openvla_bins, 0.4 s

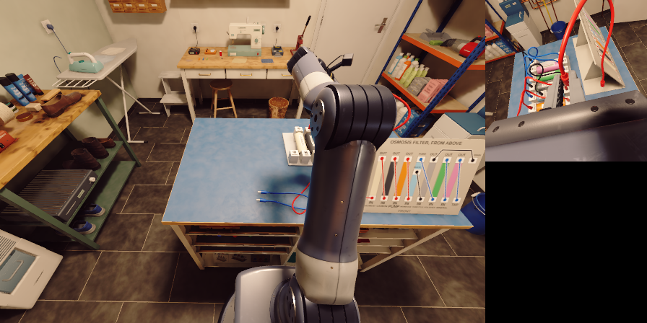R 359 -202 634, 83 38 40, 0 73 -68, 12. Base. Camera 692, 0 -68 -74

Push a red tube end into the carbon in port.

116 129 134 128 161 165 1 128 128 128
